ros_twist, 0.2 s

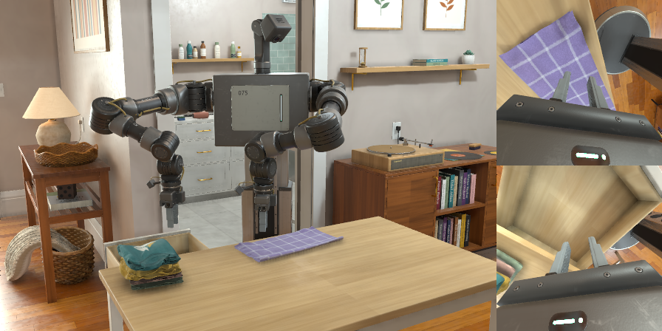R 342 -292 873, 0 0 -100, -100 9 0, 35. L 340 30 868, 0 0 -100, -100 1 0, 32. Base. Camera 2051 207 1445, -97 -13 -21, -13 99 -1

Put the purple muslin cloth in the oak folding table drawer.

right_twist: {linear: {x: 0.009, y: 0.035, z: 0.011}, angular: {x: 0.00, y: 0.00, z: -0.14}}
right_gripper: {position: 0.035}
left_twist: {linear: {x: 0.039, y: 0.006, z: 0.015}, angular: {x: -0.01, y: 0.02, z: -0.21}}
left_gripper: {position: 0.032}
cmd_vel: {linear: {x: 0.000, y: 0.000}, angular: {z: 0.00}}
